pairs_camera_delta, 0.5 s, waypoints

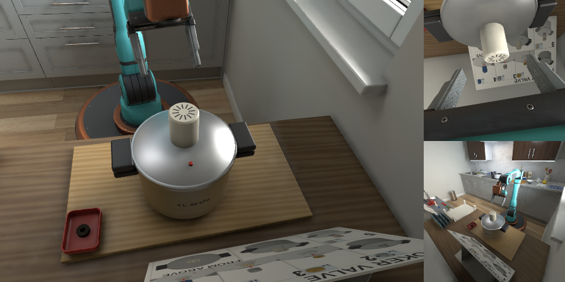R -78 -142 548, 22 97 12, 93 -24 29, 90. Camera 614, 6 -66 -75

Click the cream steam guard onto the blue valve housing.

done
